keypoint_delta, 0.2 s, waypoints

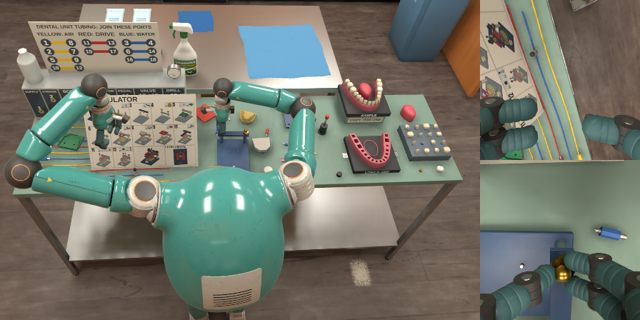R 1 1289 1095, 0 100 1, -11 -1 99, 6, tips 0 -11 145, 12 12 146, -12 11 146. L -361 1077 858, 0 100 0, -25 0 -97, 32, tips 0 25 129, 12 -24 130, -12 -24 130. Base. Camera 1387, 5 81 59, 100 -6 0

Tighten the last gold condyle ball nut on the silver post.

R499503500489500506510500492t500507497i500495498m500495498 L500500500499500496501500505t500501500i500500500m500499500 B500500500
